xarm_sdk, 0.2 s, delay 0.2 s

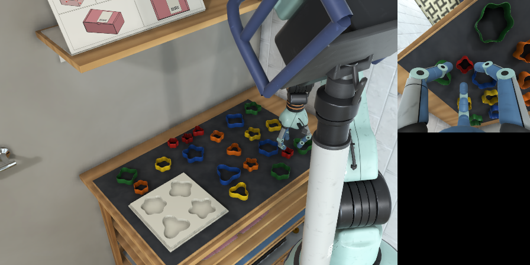R 373 -282 933, 0 0 -100, 87 49 0, 48, tips 0 -33 147, 27 16 146, -27 16 146. Base. Camera -254 628 1823, 62 -49 -62, -64 -77 -3
arm.set_servo_cartesian([372.8, -281.8, 932.6, -179.8, -0.2, 119.0])
arm.set_gripper_position(286)
arm.move_thumb(0.0, -32.6, 146.6)
arm.move_index(27.3, 15.9, 146.4)
arm.move_middle(-27.3, 15.9, 146.4)
base.move(0.0, 0.0, 0.0)

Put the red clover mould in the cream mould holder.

arm.set_servo_cartesian([376.2, -282.2, 932.6, -180.0, -0.1, 116.5])
arm.set_gripper_position(287)
arm.move_thumb(0.0, -32.3, 146.1)
arm.move_index(27.5, 15.9, 146.4)
arm.move_middle(-27.5, 15.9, 146.4)
base.move(-0.1, 0.0, 0.0)
